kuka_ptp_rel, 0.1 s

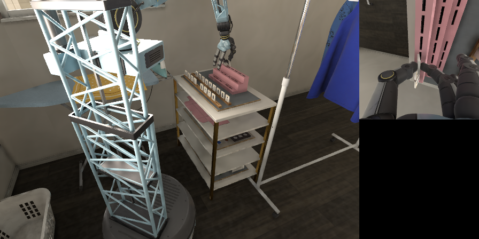R joints 23 66 14 75 -33 24 -129, 920 -226 182, 31 -10 -95, -70 65 -30, 1, tips 0 -14 175, 30 99 175, 0 10 178, -30 98 175. Torso joints 757. Base. Camera -605 -570 709, 73 37 -57, 43 -90 -4

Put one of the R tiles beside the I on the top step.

PTP_REL {A1 -0.10, A2 -0.02, A3 -0.17, A4 0.27, A5 -0.06, A6 -0.29, A7 0.18}
GRIP(0.0)
